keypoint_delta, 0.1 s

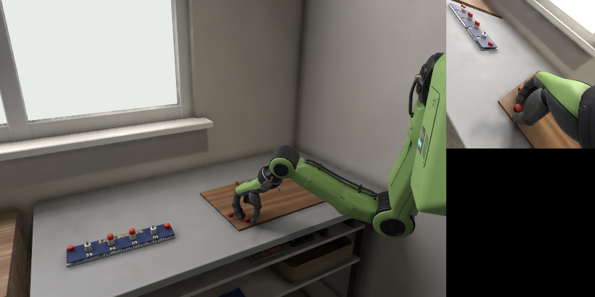R 64 513 826, 0 100 0, -77 0 64, 27, tips 15 26 125, 23 68 126, 6 68 125, -10 40 66. Base. Camera 538, 0 34 94, 100 1 0

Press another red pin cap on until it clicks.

R500500500496500503503500497t500504500i500497500m500498500r500500500 B500500500
